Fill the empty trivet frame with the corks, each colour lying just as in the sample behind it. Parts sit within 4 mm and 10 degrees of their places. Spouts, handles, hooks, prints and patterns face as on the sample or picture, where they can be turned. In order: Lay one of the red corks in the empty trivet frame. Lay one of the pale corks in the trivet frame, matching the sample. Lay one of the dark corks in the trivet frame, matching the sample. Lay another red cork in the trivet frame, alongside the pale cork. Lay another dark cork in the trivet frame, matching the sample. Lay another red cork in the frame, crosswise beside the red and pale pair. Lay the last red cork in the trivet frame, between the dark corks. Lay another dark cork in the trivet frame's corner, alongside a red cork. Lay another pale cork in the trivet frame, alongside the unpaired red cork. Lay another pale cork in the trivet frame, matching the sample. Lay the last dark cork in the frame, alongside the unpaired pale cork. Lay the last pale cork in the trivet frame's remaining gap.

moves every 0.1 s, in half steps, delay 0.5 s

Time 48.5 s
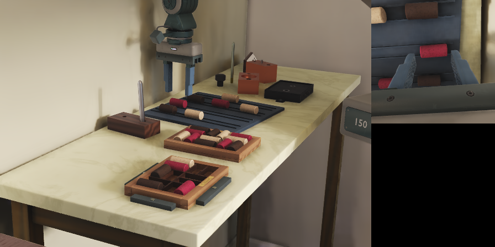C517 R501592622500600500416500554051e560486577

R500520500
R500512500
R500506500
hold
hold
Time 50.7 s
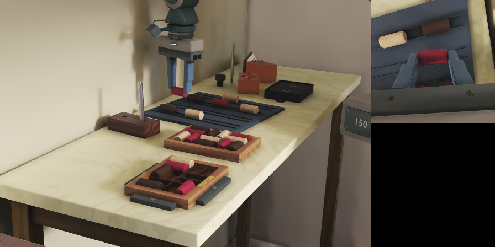C517 R502587605500600500434500575043e564481565

R511498390500536500500e529502431
R512500392500536500500e530504429
R512500392500536500500e530506432
R511500393499534499500e530508438
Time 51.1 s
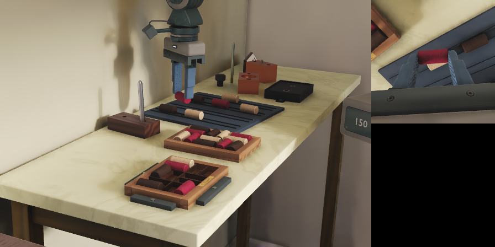C517 R504586585500600500452500588043e570479551

R509502391499536499500
R509502391500536500500
R511500390500536500500
R512502392500536500500
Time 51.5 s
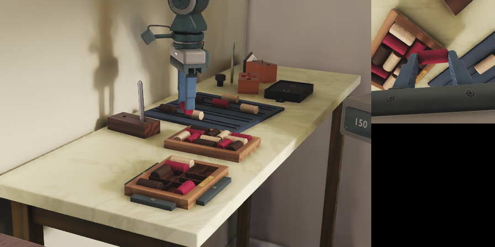C517 R506586563500600500477500597043e576479537

R511506393499536501500
R509512394499536501500e528530445
R509516406500536500500
R508522420500536500500
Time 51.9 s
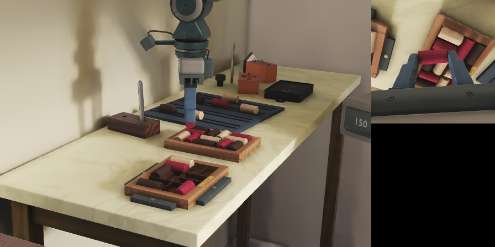C517 R509586537500600500505500600043e582482525

R507530442499530499500
R505532463497524500500
R501522483
R500508494500504500500
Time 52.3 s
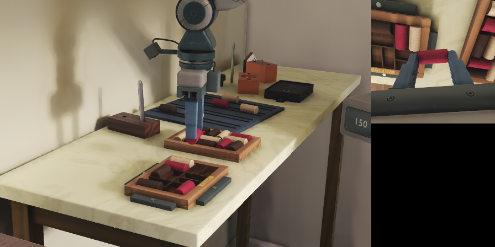C517 R510588519500600500527500596043e588488514

hold
hold
R500504500
R500510500
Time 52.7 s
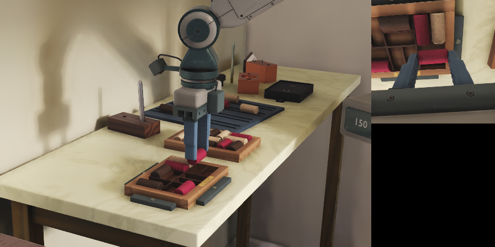C517 R511594510500600500543500590043e589493509

R500516500
R500516500
R501514501
R500512500
R500510500
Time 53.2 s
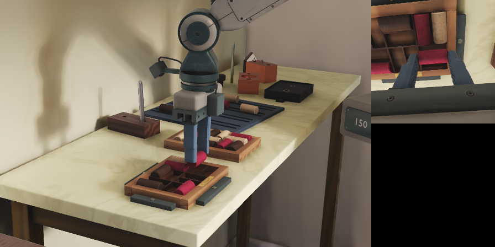C517 R511594510500600500544500590043e588493508

R500506500500500500510
R500502500500500500505
hold
hold
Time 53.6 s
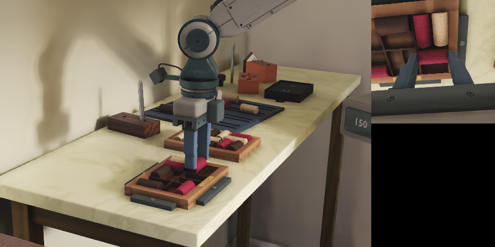C517 R511597510500600500543500590043e587495508

R500496500
R500486500
R500472503
R502462514500492500500
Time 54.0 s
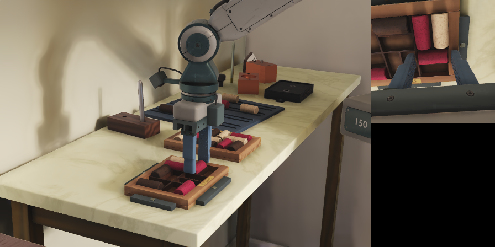C517 R511598510500600500543500590048e587495508

R504458531500482500503e512468516
R507462556500472500500
R511468574500466500500
R514476593500464500500
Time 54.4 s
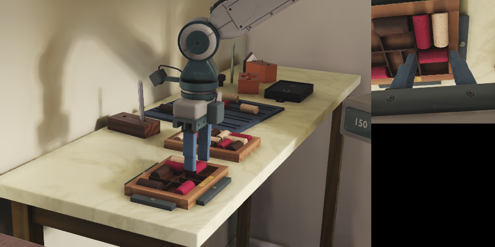C517 R511595510500600500543500590048e588494508

R515484603500464500500
R515492608500464500500
R515496611500464500500
R515498611500464500500e485472555
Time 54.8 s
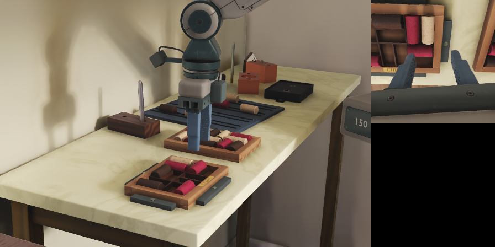C517 R513588520500600500527500596051e589486514

R516498610503464500500
R516500610503466500500
R516500610500466500500
R515500611500464500500
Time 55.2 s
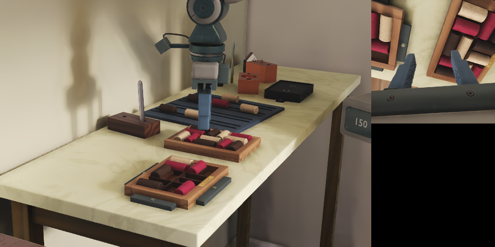C517 R516586544500600499498501600051e587477526

R515500608500464500500
R516500607501464499500
R516500610501464499500
R516500610500464500500e483496562
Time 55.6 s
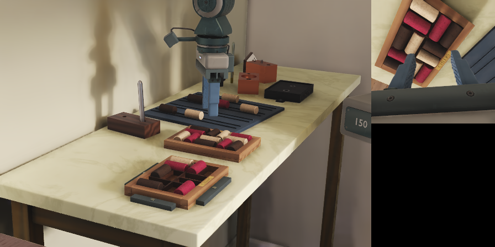C517 R519586564500600500477500597051e583472539

R516502610500464500500
R515504608500464500500
R514508607501464501500
R513514597501464501500
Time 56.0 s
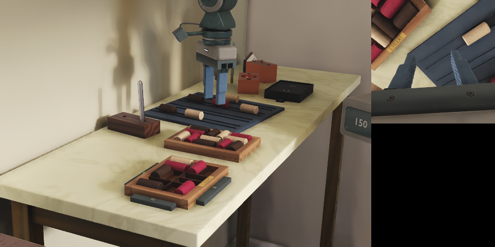C517 R522586587500600500452500588051e580469553

R512520581500466500500
R509526557501470499500
R505526538500476500500
R502518517501486501500
